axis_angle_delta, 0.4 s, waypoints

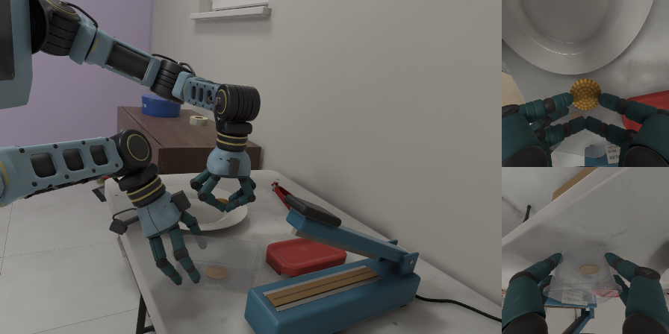R 483 97 32, 53 15 -83, -28 96 0, 55, tips 18 -38 131, 19 33 131, -19 45 131, -19 -55 131. L 499 213 88, -1 0 -100, 86 52 -1, 28, tips 19 22 108, 19 -22 109, -19 -6 111, -19 6 111. Camera 682 -400 387, -21 93 -30, 96 26 14

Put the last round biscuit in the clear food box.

right position: 0.0 0.0 0.0; rotation: -0.67 -0.74 0.09 0.1; gripper: 5.4; thumb: 0.0 0.1 0.0; index: 0.0 0.0 0.0; middle: 0.1 -0.9 0.0; ring: 0.1 0.6 0.1
left position: 4.5 -8.9 -0.3; rotation: 0.00 -0.03 -1.00 13.6; gripper: 2.4; thumb: 0.0 -0.1 0.0; index: 0.0 0.2 -0.2; middle: 0.0 0.6 -0.4; ring: 0.0 -0.6 -0.4
